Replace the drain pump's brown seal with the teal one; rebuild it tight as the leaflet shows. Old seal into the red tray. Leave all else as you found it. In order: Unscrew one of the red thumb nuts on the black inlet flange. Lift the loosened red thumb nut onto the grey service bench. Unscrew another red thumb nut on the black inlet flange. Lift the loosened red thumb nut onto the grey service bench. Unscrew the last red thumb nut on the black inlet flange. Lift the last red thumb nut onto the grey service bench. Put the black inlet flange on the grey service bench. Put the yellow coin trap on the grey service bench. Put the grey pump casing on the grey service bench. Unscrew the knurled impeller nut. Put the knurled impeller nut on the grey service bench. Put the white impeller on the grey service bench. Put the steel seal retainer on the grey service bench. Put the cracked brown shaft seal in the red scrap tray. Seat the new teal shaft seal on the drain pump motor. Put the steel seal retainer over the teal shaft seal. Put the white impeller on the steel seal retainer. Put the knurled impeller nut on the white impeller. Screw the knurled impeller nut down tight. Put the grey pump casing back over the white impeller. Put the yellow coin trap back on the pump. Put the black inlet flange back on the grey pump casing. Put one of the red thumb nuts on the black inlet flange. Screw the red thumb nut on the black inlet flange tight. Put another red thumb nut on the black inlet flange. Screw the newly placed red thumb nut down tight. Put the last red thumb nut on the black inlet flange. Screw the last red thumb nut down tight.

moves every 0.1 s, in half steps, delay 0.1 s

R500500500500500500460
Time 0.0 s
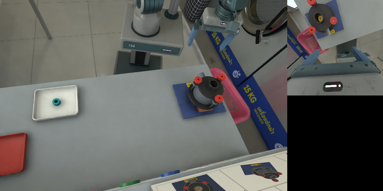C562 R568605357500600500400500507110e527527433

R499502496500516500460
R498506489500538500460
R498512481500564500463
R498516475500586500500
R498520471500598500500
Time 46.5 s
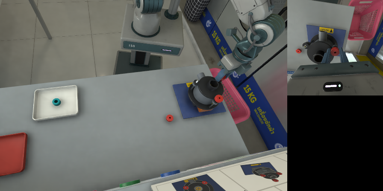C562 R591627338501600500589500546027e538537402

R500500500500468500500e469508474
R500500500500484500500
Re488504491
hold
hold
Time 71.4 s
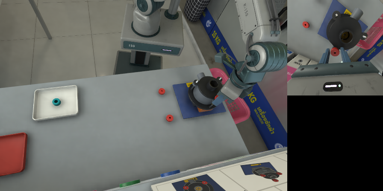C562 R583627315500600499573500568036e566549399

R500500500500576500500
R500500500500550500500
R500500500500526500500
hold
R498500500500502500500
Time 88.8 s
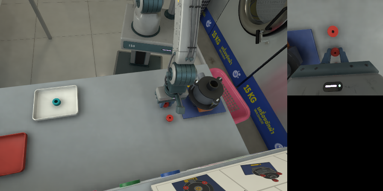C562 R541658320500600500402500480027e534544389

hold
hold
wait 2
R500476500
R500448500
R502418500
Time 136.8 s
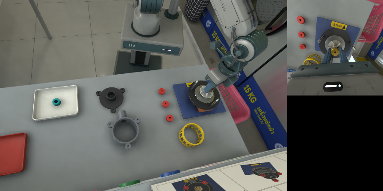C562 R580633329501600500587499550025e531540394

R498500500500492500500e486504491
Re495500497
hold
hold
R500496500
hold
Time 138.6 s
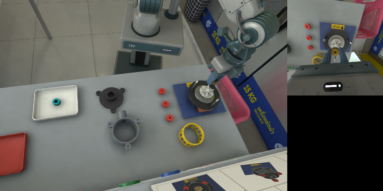C562 R576620331501600500595499531025e526537400

R435494532502602500500
R435500534502602500500
R435508532502604500500
R438516531502604502500
R439526531502602502500
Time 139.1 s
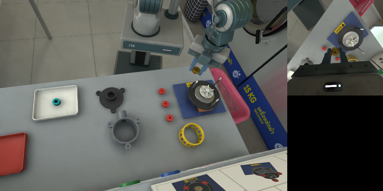C562 R558619340501600500576499435025e525530417

R442534530500602500500
R447542527500604500500
R453548524502604500500
R463556520502602500500
R467562517500602500500
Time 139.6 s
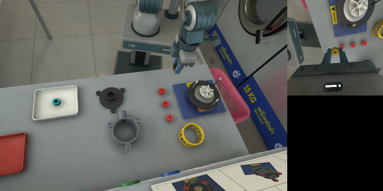C562 R544630347501600500491501400025e524529421

R474566515500604500500
R479568512502604500500
R486568507502600500500
R491564504500594500500
R496554501500578500500
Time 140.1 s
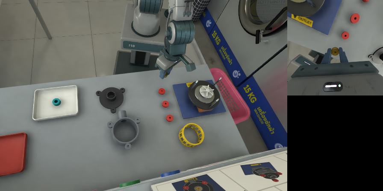C562 R539646350501600501420501440025e524530415

R498542502500556500500
R500534502500530500500
R500528502
R500516500
hold
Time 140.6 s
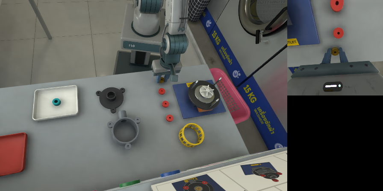C562 R538657350501600500402501480025e525533408

hold
R500502498
R500504498500500500500
hold
hold
R500502500
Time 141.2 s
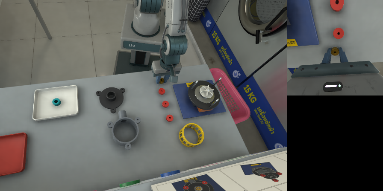C562 R538658350501600500402501480025e526533407

R500502500500500500513
hold
hold
hold
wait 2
R498482500
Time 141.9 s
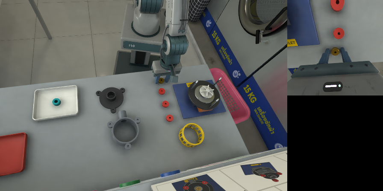C562 R538658350501600500402501480038e526533407

R500458500
R502430498
R507414497
R516404491
R530404486500500500530
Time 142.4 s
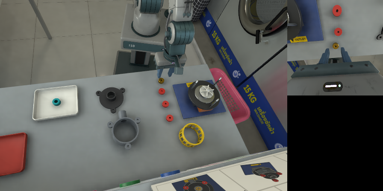C562 R539642350501600500402501480038e525530417

R547412476
R559422468
R572442461
R584460456
R593482453
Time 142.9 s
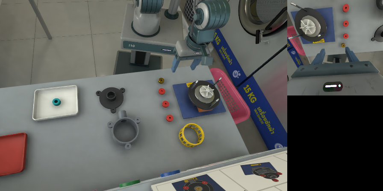C562 R554622342501600500402501480068e527529420

R593496453
R588508457
R577514460
R558514470
R540512478
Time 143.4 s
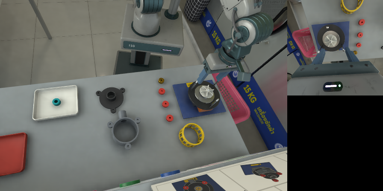C562 R576622331500600501402501480068e535535405

R521506490
hold
hold
R498500500
hold
hold
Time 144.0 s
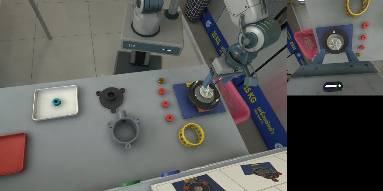C562 R580624329501600500402501480068e537537401

hold
R498520500
R498540498
R498552498
R500550500
R500546502
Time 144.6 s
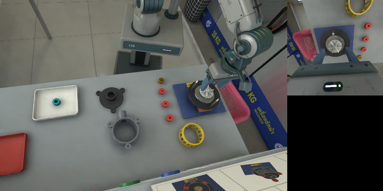C562 R580630328501600500402501480068e538538399

R500540500
R500524500
hold
hold
R498500500500500498460
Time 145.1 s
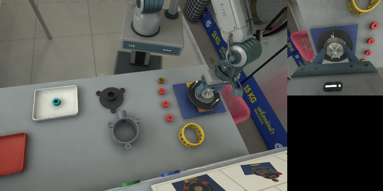C562 R580639329501600500402501480068e539540396

R498500500502500498460
R498500500500500500460
R498500500500500502490
R498500500500500500490
R498500500500500500490
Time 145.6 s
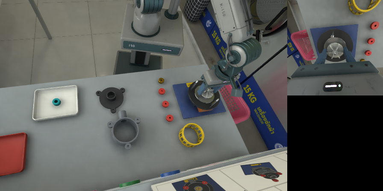C562 R580639329501600501402501480055e539540396

hold
hold
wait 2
R498484500
R498466500
R498452500
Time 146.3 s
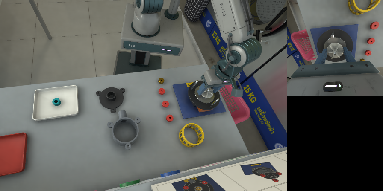C562 R580638329501600501402501480055e539540396

R498446500
R498444500
R498446500
R480452497
R456460494
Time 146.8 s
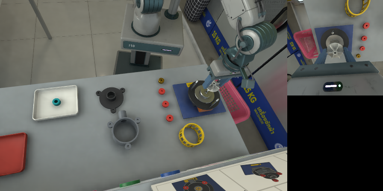C562 R579624328501600500402501480055e537537401

R427476489
R405492484
R393508484
R393518484
R397528485
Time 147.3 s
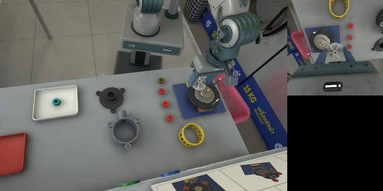C562 R560619325501600500402501480055e530534404

R399536485
R403546486
R409556487
R417566487
R427576489
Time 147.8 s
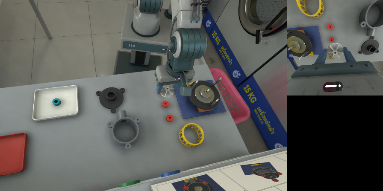C562 R533630322501600501402501480055e523536401

R443584491
R458586495
R476576497
R490560500
R498544500500500500500
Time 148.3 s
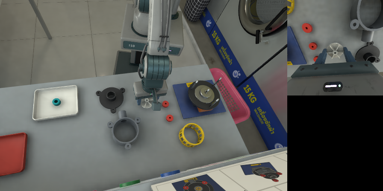C562 R520651320501600501402501480055e518541391

R500532500
R500516500
hold
R500504500
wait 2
R500502500
R500502500500500500513
